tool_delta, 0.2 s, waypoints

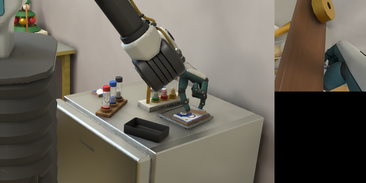R 200 492 1233, 8 92 -37, 98 0 22, 14, tips 15 25 124, 15 65 125, 7 45 65, -10 42 58, -22 41 53. Base. Camera 1251, 2 34 94, 100 -5 0

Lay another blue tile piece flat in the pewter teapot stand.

R499499499500500500486t501509498i501490497m500500498r500500498l501500499 B500500500
